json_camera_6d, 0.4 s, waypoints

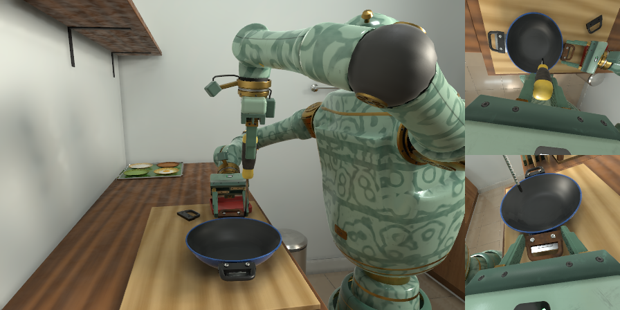R -4 155 831, 6 71 -70, -100 2 -6, 71. L 39 -11 664, -3 93 36, 3 -36 93, 29. Base. Camera 384, -1 -98 -19
{"right": {"position": [-0.004, 0.155, 0.831], "rotation": [0.023, -0.703, -0.711, -0.998, 0.024, -0.056], "gripper": 0.071}, "left": {"position": [0.039, -0.011, 0.664], "rotation": [-0.999, -0.037, 0.014, 0.026, -0.359, 0.933], "gripper": 0.029}, "base": [0.000, 0.000, 0.000]}

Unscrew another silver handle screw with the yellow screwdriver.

{"right": {"position": [-0.004, 0.157, 0.832], "rotation": [0.022, -0.698, -0.716, -0.998, 0.024, -0.054], "gripper": 0.061}, "left": {"position": [0.031, -0.019, 0.703], "rotation": [-0.652, -0.186, 0.735, 0.754, -0.256, 0.604], "gripper": 0.000}, "base": [0.000, 0.000, 0.000]}
